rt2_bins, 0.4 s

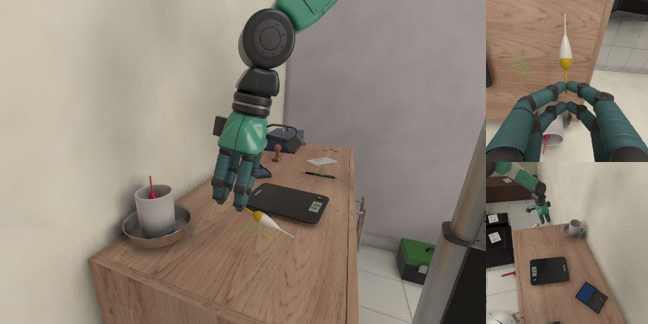R 473 -496 146, 12 -15 -98, 95 31 7, 0, tips 18 -8 147, 18 6 148, -18 5 147, -18 -7 146. Camera 771 -276 337, -79 -53 -31, -56 83 1

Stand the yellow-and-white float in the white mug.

0 135 93 156 78 110 156 255 128 128 128 128 128 128 128 128 128 128 128 128
